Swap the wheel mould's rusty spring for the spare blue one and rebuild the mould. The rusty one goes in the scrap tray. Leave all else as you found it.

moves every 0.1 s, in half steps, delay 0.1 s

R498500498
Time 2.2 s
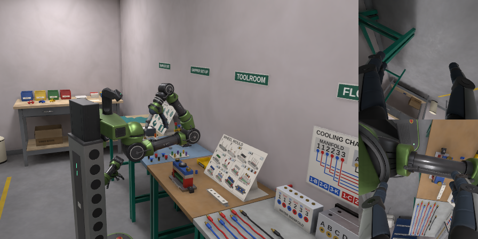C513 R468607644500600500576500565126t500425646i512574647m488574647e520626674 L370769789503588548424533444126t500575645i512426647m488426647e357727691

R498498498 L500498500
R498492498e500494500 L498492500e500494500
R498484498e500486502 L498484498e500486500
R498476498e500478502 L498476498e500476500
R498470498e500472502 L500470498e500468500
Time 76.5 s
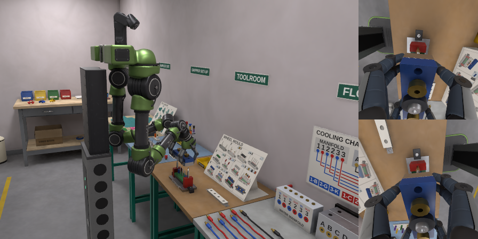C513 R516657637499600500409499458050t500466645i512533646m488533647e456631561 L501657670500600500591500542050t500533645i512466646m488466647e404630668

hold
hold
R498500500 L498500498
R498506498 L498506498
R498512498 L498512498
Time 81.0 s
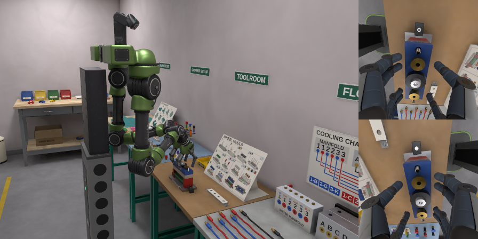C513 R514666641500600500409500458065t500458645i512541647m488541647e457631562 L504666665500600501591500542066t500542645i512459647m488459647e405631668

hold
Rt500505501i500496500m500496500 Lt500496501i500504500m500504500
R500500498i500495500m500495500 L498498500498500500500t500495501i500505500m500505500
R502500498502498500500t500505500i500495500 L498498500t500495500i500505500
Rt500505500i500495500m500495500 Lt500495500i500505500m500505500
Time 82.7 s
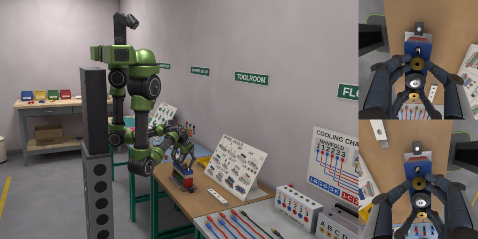C513 R515666641500600500410500457024t500479646i512521647m488520647e457631561 L504666665500600500591500542024t500520646i512479647m488480647e405631668

Rt500499500i500495500 Lt500497499i500501500m500503499
Rt500504498i500498499m500495498 Lt500492497i500504498m500507497
Rt500511496i500495498m500490497 Lt500485495i500508497m500511496
Rt500514495i500494497m500489497 Lt500483493i500511496m500514495
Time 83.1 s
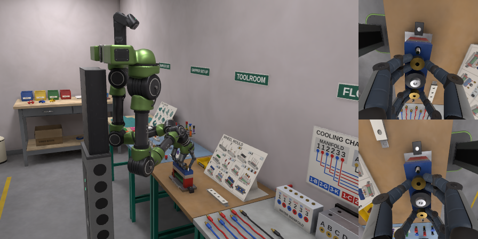C513 R515666641500600500409500457022t500479645i512518647m488519647e457631561 L504666665500600500591500542022t500519646i512481647m488481647e405631668

Rt500512496i500493497 L498496498500498500500i500511496
R498494498 L496490499500494500500t500485494
R498488498i500492498m500489497 L498480498500486500500i500512496
R498480498500498500500m500488497 L498470500500478500500t500486495
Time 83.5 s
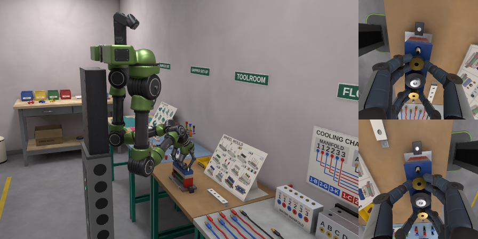C513 R515665641500600500410500457020t500481645i512518646m488519647e457631561 L504665665500600500590500543020t500517645i512481646m488481647e406631668

R498474498500496500500t500511496 L498462500500470500500
R500470498500494500500t500512496i500492497m500488496 L495466507500464500500
R501468494500494500500 L492476512500462500500
R506476485500492500500i500491497 L487490518500460500500
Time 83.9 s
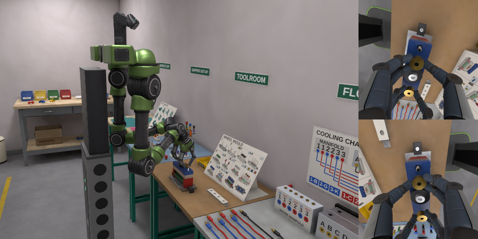C513 R515661641500600501410500455020t500481645i512518646m488519647e457631562 L504660666500600499581500559020t500517645i512481646m488481647e409631668

R508488476500490500500t500514495i500490496m500487495 L485496521500460500500
R511496472500490500500t500515495m500486495 L486500523500460500500
R511500472500490500500 L487500520500462500500
R507502479 L490500514502472502500
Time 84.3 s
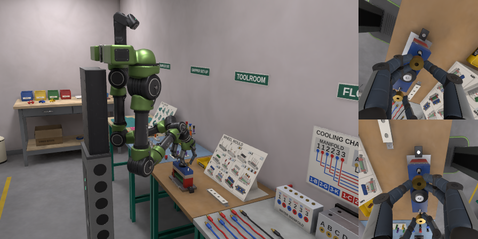C513 R517659637500600501413500451019t500481645i512517646m488519647e455631560 L502659669500600499565500576020t500517645i512481646m488481647e409631668

hold
hold
hold
hold
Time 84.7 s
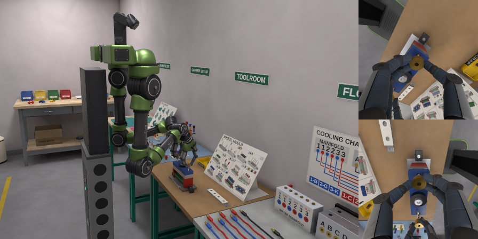C513 R517660635500600501414500449019t500481645i512517646m488519647e455630559 L501659671500600500557500582020t500517645i512481646m488481647e410631668

R498500498 L498502502
R498504498498498500500 L498506502
R500508498 L498512502
R500512498 L498514500
R498516498 L498518500
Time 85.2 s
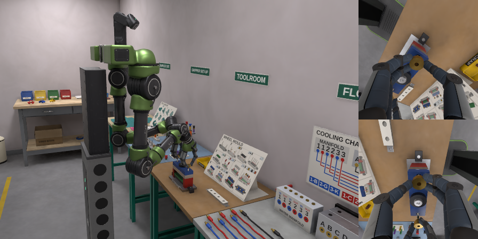C513 R518661635500600500415500448019t500481645i512517646m488519647e454630559 L501661671500600500558500582020t500517645i512481646m488481647e410631668

R498518498500502500500 L498518500500502498500
R498516498500508498500 L498516500500508498500
R498514500500516498500 L498514500500516498500
R498510498500528498500 L498510498500528500500
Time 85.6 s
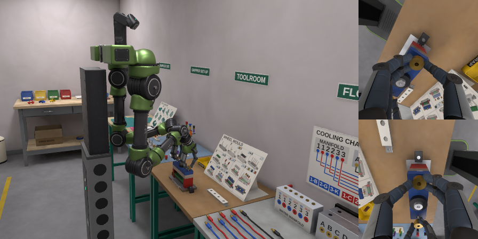C513 R518664635500600500413500450019t500481645i512518646m488519647e454630559 L501664671500600500560500580020t500517645i512481646m488481647e408631668

R498506498500538500500 L498508498500538500500
R500502498500544500500 L498502500500544500500
R498500498500548500500 L498500500500546500500
R498500498500548500500 L498500500500548500500
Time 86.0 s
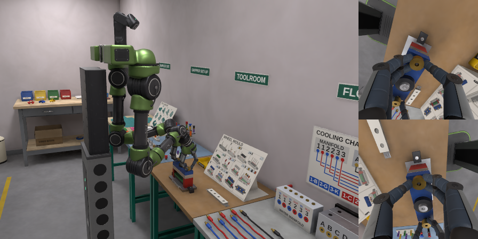C513 R518665635500600500405500470019t500481645i512517646m488518647e456631560 L501665671500600500575500566020t500518645i512481646m488481647e405631668

R498500498500548500500 L498500500500548500500
R498500498500546500500 L498500500500548498500
R498500498500544498500 L498500500502546498500
R498500498500532498500 L498500500502532498500
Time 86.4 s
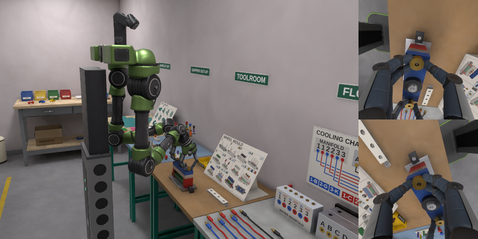C513 R518665635500600500400500498019t500481645i512517646m488518647e458631563 L501665671500600499591501542020t500518645i512481646m488481647e402630668

hold
L498500500500506500500
hold
hold
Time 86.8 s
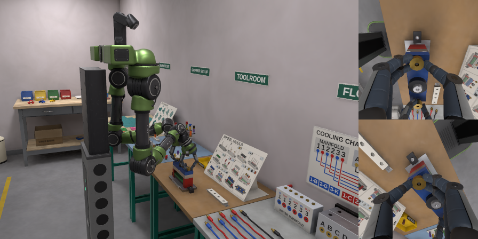C513 R517665635500600500400500509019t500481645i512517646m488518647e458631564 L501665671500600500595500532020t500518645i512481646m488481647e401630668

hold
Rt500508497i500495498m500493498 Lt500493498i500506498m500507498
Rt500501500i500499500m500499500 Lt500499500i500501500m500501500
Rt500498500i500501500m500501500 Lt500501500i500499500m500499500
Rt500497500i500503500m500503500 Lt500503500i500497500m500497500
Rt500497500i500504500m500504500 Lt500504500i500496500m500496500
Rt500492500i500509500m500509500 Lt500509500i500492500m500492500
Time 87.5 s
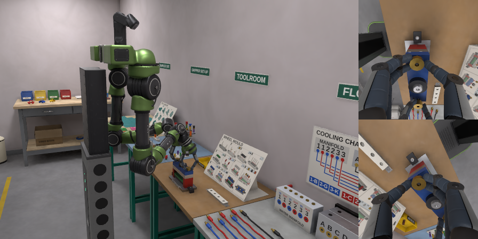C513 R517665635500600500400500508026t500478645i512520646m488522647e458631564 L501665671500600500595500532026t500521646i512478646m488478647e401630668

Rt500485500i500516500m500515499 Lt500516500i500485500m500485499
Rt500478500i500522500m500521499 Lt500522500i500478500m500479499
Rt500477500i500523501m500523500 Lt500523500i500477500m500478500
Ri500517500m500516500 Li500484500
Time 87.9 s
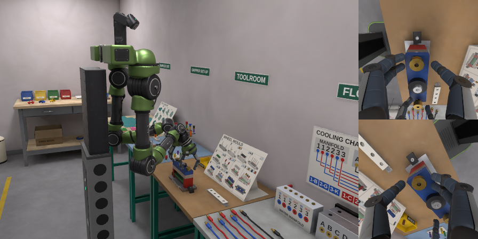C513 R517665635500600500400500508068t500457646i512541647m488542647e458631564 L501665671500600500595500532069t500543646i512458647m488458647e401630668

hold
hold
R487498504500494500500 L486498502
R468498516500486500500 L465498506
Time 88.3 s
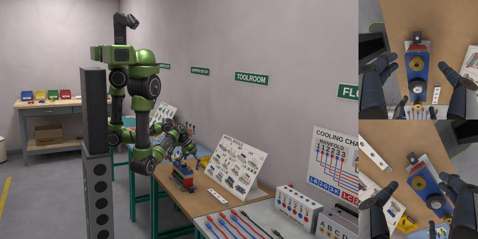C513 R517665635500600500400500508084t500448646i512550646m488550647e458631564 L501665671500600500595500532084t500551646i512450647m488450647e401630668

R449496525500478500500 L443498510
R438496529500472500500 L431496514
R451496512500474500500 L449496500
R482498479500482502500 L488498476500496500500
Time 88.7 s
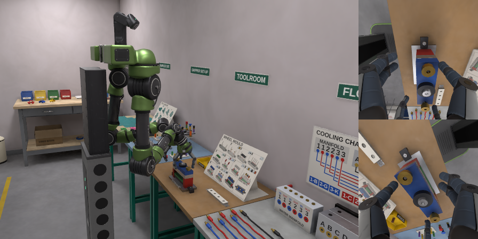C513 R509664639500600500400500494085t500448646i512550646m488550647e458631562 L492664673500600500595500532085t500551646i512450647m488450647e391628667

R502500451500488502500 L512500451500494500500
R500500437500492502500 L512500437500492500500
R478502443500492500500t500502500 L494500438500492500500
R456500455500494500500t500504500 L467500449500492500500
